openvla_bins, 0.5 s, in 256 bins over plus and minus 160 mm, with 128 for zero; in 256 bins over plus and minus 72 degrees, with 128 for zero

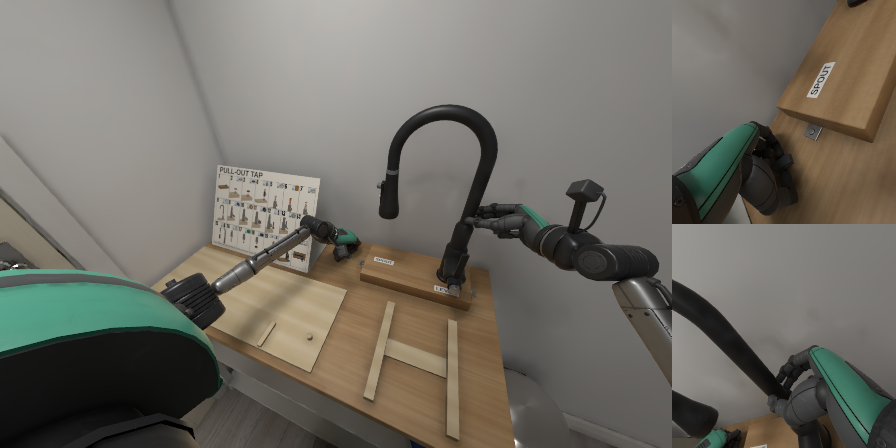R 315 -11 508, -66 0 75, 66 -47 58, 18, tips 22 29 124, 23 63 125, 6 61 124, -10 41 61, -22 40 55. L 39 113 782, 3 74 68, -79 43 -43, 12, tips 17 -27 106, 17 -66 108, 7 -43 74, -10 -40 66, -22 -39 60. Base. Head 32 31. Camera 1338, -5 -81 -59

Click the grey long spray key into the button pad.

128 128 128 128 128 128 10 128 128 128 128 128 128 128 128 128 128 128 128 128 128 128 128 127 127 128 128 128 5 128 126 128 129 133 128 128 128 128 128 128 128 128 128 128 128 128 128 128 128
